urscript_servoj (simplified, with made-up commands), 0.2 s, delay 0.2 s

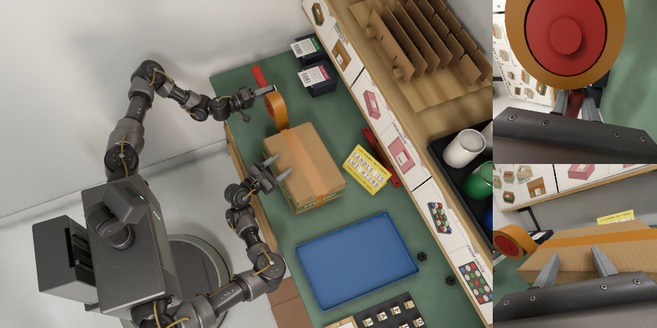R joints 69 -9 -108 89 58 -73 44, 588 181 146, 92 35 -14, 36 -93 0, 60. L joints 73 70 -115 103 48 -34 152, 644 501 141, 99 11 0, -2 20 -98, 22. Torso joints 607. Base. Camera 313 -372 1535, 10 39 -91, 95 -30 -3
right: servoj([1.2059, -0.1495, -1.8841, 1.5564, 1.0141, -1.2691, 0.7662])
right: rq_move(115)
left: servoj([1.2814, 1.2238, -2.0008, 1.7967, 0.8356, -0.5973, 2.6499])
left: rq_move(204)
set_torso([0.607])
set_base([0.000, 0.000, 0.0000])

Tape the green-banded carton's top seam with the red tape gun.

right: servoj([1.1697, -0.1375, -1.8402, 1.5554, 0.9484, -1.2661, 0.7756])
left: servoj([1.3925, 1.2398, -1.9579, 1.9215, 0.7181, -0.7151, 2.3120])
left: rq_move(255)
set_base([0.000, 0.000, 0.0006])
